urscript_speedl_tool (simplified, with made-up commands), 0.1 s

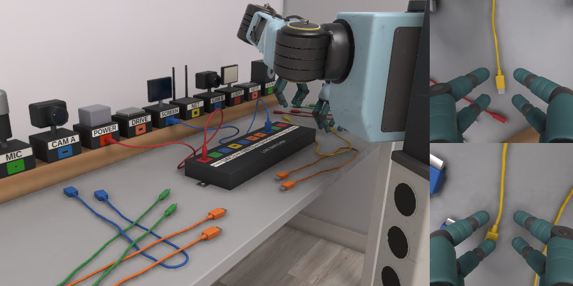R 357 346 1196, 0 100 1, -94 0 -34, 26, tips 19 -21 131, 19 21 131, -19 21 131, -19 -15 128. L 249 298 1313, 0 100 0, -98 0 -20, 26, tips 18 21 131, 19 -21 131, -19 -21 131, -19 21 131. Base. Camera 369, 0 32 95, 100 0 0

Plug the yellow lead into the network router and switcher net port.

right: speedl(in_tool([0.000, 0.000, 0.000, 0.00, 0.00, 0.00]), a=5)
right: rq_move(195)
right: set_thumb([0.000, 0.000, 0.000])
right: set_index([0.000, 0.000, 0.000])
right: set_middle([0.000, 0.000, 0.000])
right: set_ring([0.000, -0.019, 0.003])
left: speedl(in_tool([0.000, 0.000, 0.000, 0.00, 0.00, 0.00]), a=5)
left: rq_move(193)
left: set_thumb([0.000, 0.000, 0.000])
left: set_index([0.000, 0.000, 0.000])
left: set_middle([0.000, 0.000, 0.000])
left: set_ring([0.000, 0.000, 0.000])
set_base([0.000, 0.000, 0.00])
